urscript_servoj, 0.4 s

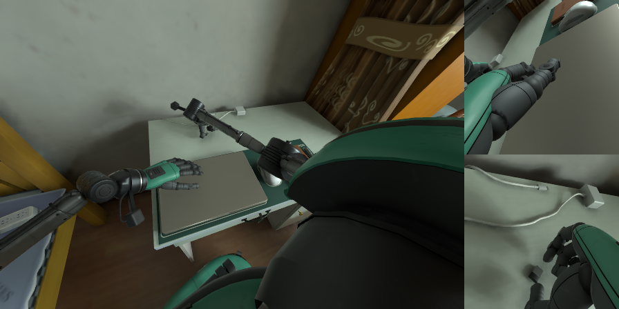R joints 48 30 -34 71 6 -88 80, 617 -361 757, 0 0 -100, 44 -90 0, 18, tips 17 24 107, 17 70 108, 6 44 74, -9 40 66, -21 39 59. L joints 62 29 -78 102 77 -40 -25, 404 -118 803, 2 -27 -96, -7 96 -27, 24, tips 69 -88 87, 31 -123 114, 6 -131 121, -20 -123 115, -44 -104 100. Torso joints 222. Base. Head -40 42. Camera 128 -53 1269, 46 -47 -75, -63 -77 10
servoj([0.8358, 0.5179, -0.5924, 1.2343, 0.1000, -1.5343, 1.3965]) # right
rq_move(207) # right
set_thumb([0.017, 0.024, 0.107]) # right
set_index([0.017, 0.070, 0.108]) # right
set_middle([0.006, 0.044, 0.074]) # right
set_ring([-0.009, 0.040, 0.066]) # right
set_little([-0.021, 0.039, 0.059]) # right
servoj([1.0741, 0.5001, -1.3609, 1.7813, 1.3466, -0.6947, -0.4426]) # left
rq_move(190) # left
set_thumb([0.069, -0.088, 0.087]) # left
set_index([0.031, -0.123, 0.114]) # left
set_middle([0.006, -0.131, 0.121]) # left
set_ring([-0.020, -0.123, 0.115]) # left
set_little([-0.044, -0.104, 0.100]) # left
set_torso([0.222])
set_base([0.000, 0.000, 0.0000])
set_head([-0.6942, 0.7372])

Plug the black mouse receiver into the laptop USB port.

servoj([0.8607, 0.4750, -0.5867, 1.1745, 0.0632, -1.5854, 1.4773]) # right
set_thumb([0.016, 0.024, 0.107]) # right
set_index([0.017, 0.071, 0.108]) # right
set_middle([0.006, 0.044, 0.075]) # right
set_ring([-0.009, 0.041, 0.066]) # right
set_little([-0.021, 0.038, 0.059]) # right
servoj([1.0739, 0.5003, -1.3606, 1.7807, 1.3480, -0.6945, -0.4441]) # left
set_little([-0.045, -0.104, 0.100]) # left
